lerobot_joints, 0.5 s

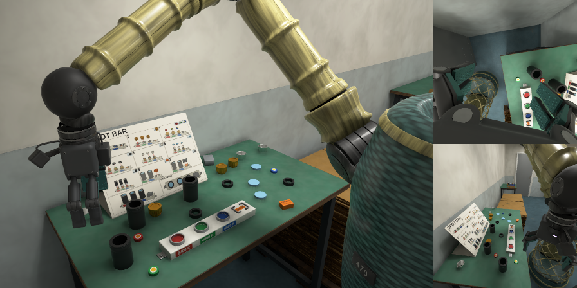R joints 151 29 28 109 -43 -62 38, 684 -210 1122, 0 0 -100, 0 -100 0, 112. Torso joints 618. Base. Camera 564 366 1496, -21 -89 -41, -97 23 0
{"j1.pos": 151.3, "j2.pos": 29.0, "j3.pos": 27.8, "j4.pos": 109.2, "j5.pos": -42.6, "j6.pos": -62.2, "j7.pos": 37.9, "grip.pos": 100, "t1.pos": 617.8, "forward.pos": 0.0, "left.pos": 0.0, "turn_left.pos": 0.0}

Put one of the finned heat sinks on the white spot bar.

{"j1.pos": 151.5, "j2.pos": 29.1, "j3.pos": 27.7, "j4.pos": 109.4, "j5.pos": -42.7, "j6.pos": -62.1, "j7.pos": 38.0, "grip.pos": 100, "t1.pos": 617.8, "forward.pos": 11.2, "left.pos": -0.1, "turn_left.pos": -3.4}
